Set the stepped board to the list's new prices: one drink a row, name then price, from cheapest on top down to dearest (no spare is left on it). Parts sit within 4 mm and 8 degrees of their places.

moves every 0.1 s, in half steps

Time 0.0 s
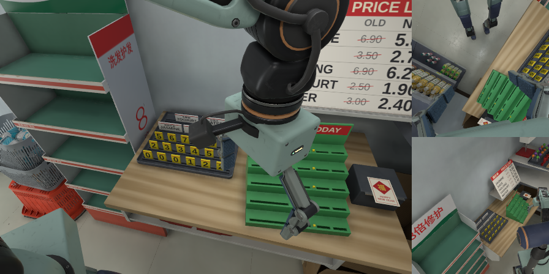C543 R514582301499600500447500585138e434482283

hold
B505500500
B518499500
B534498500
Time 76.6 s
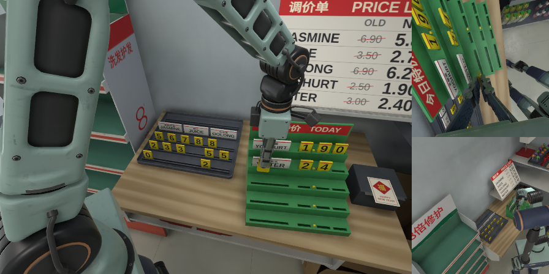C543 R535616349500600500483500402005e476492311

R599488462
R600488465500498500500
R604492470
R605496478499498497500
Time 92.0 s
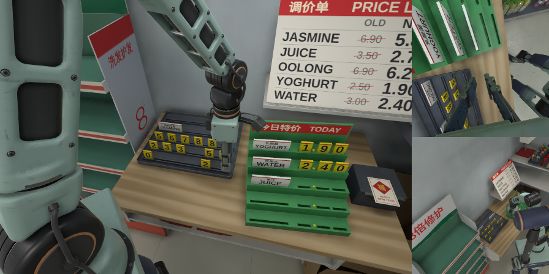C543 R505625358501600500480500402026e465490315

R438542576501506503500e491524559
R451546578502504501500e492530568
R459548574502504501500
R467546558
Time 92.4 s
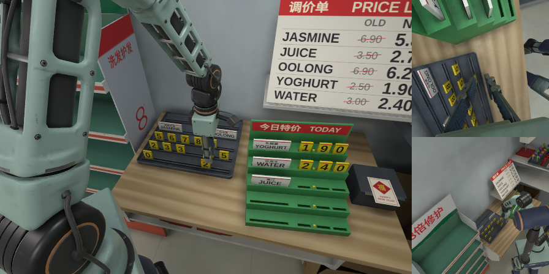C543 R493635375500600499476499403026e463496329

R478542543
R487528525
R493516510
R499508502
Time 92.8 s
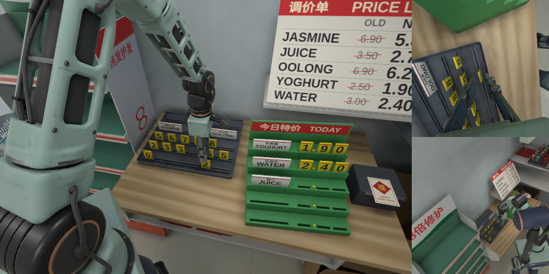C543 R489642381500600500476500403026e464501336

R500504500500502500500
R500504500500502500500
hold
hold
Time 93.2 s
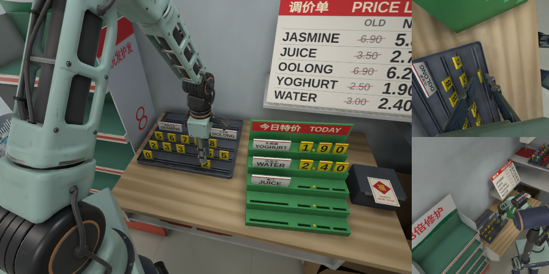C543 R489643381500600500475500403026e464501336

hold
R502508501
R502518501
R500530500
R500534500
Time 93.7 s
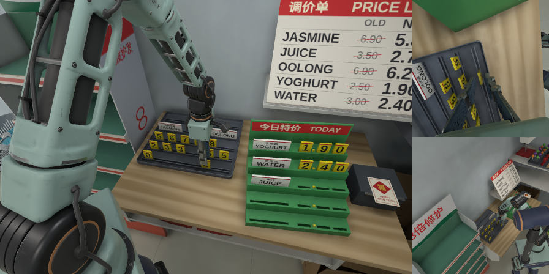C543 R490647381500600500475500403026e465503338

R502526501
R502516501500500500474
R500508500
R498504499
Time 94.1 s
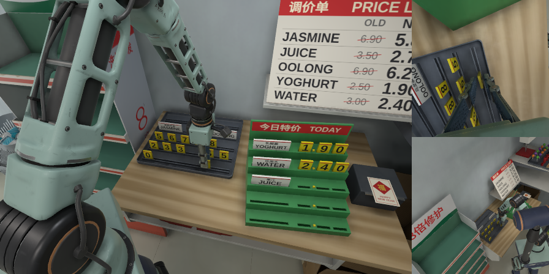C543 R490651381500600500475500403017e467506341

hold
hold
hold
R500490500
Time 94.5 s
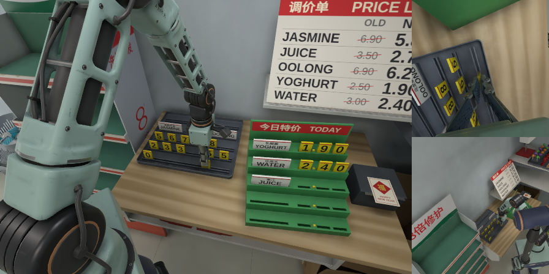C543 R490651381500600500475500403005e467506341

R501474498
R503448495
R510428490
R520418475500498500500
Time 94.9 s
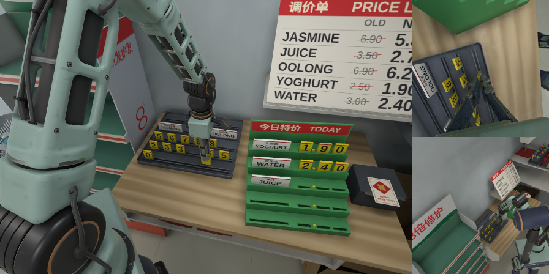C543 R491640380500600500475500403005e465500334

R532418461
R545426446500498500500e490462434
R553440437498496499500
R559454432
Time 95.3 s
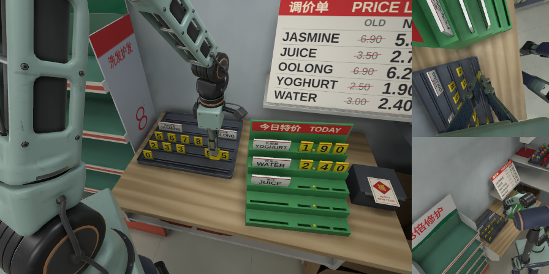C543 R499624369500600501478501403005e463491319

R567464427497498501500
R575474428499496502500
R580482434500496500500
R586490443498496499500
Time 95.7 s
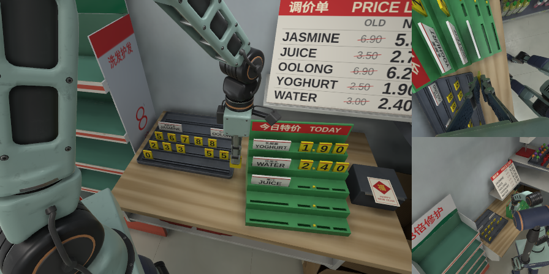C543 R513618356499600501480501402005e466489310

R590498451
R596506457498496499500
R599512462
R598518468499498497500e556530514
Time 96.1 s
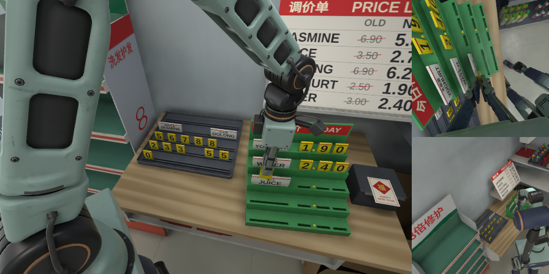C543 R536619344499600500483500402005e477493310

R598522475499496497500e557534515
R593526484e561540513
R588528493501498498500e561546513
R569530509501498498500
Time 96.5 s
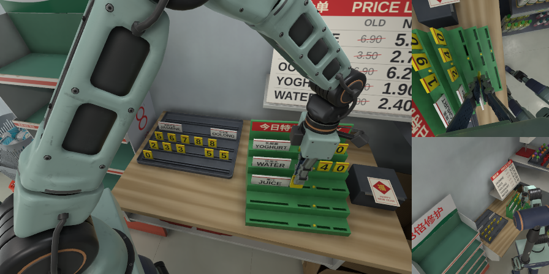C543 R556624340499600500485500401005e491502314

R547528520
R526518523499498497500
R509508518
R502502511
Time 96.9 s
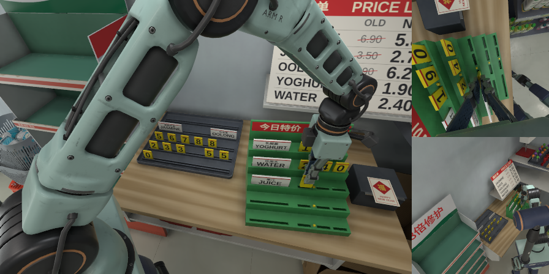C543 R563629344500600499486499401005e497508317

R501504503
hold
R500502500
hold
hold
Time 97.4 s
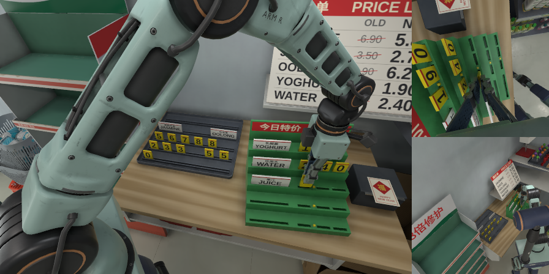C543 R563629345500600500486500401005e497508317

R500502500
R499508502
R499512502
R500512500
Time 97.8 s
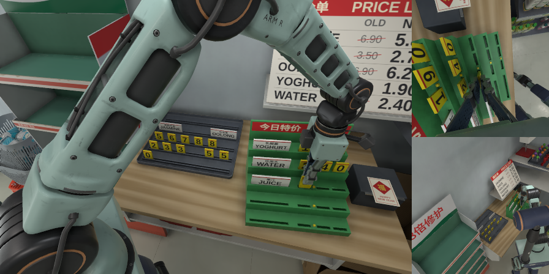C543 R563631345500600500486500401005e498509317

R500510500
R500510500
R500512500
R500512500
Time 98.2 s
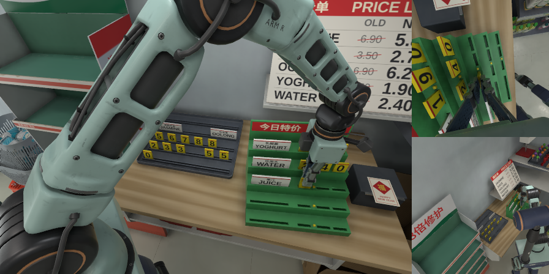C543 R563633345500600500486500401005e498510318

R500508500
R500504500
hold
hold
R500500500500500500510
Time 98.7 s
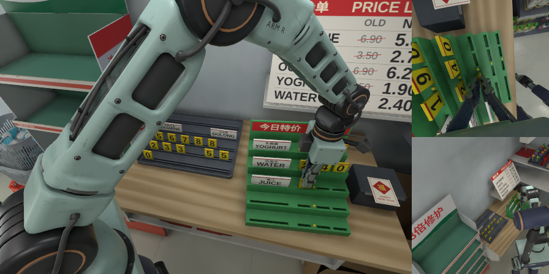C543 R563634345500600500486500401005e499511318

R500500500500500500509
hold
hold
hold
hold
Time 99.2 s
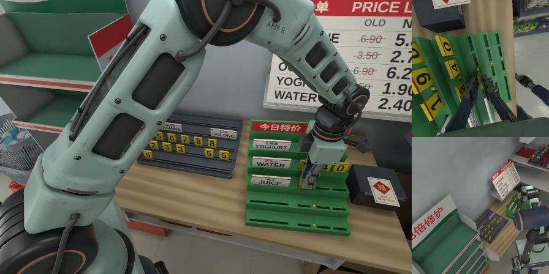C543 R563634345500600500486500401015e499510318

R498486499
R497472501
R485448504
R470432508
